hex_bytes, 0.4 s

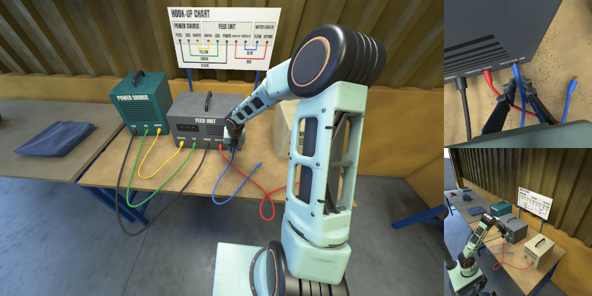R 60 591 553, 2 95 32, 100 0 -7, 17. Base. Camera 662, 0 72 69, 100 0 0

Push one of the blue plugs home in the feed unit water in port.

800800800800800800CE5800800800
